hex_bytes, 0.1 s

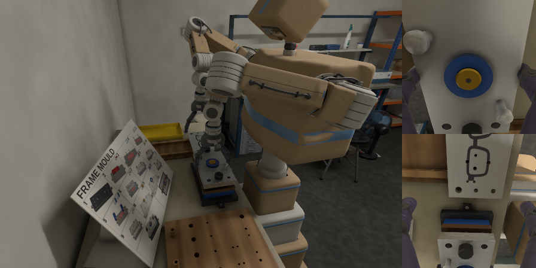R 0 459 917, 0 100 0, 98 0 21, 126, tips 0 -73 146, 0 72 147. L 44 513 705, 0 100 0, -98 0 -21, 113, tips 0 65 147, 0 -65 147. Base. Camera 605, 0 47 88, 100 0 0

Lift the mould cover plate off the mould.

80080080080080080029280080080080080080080180174180080080039B800800800800800800800800800
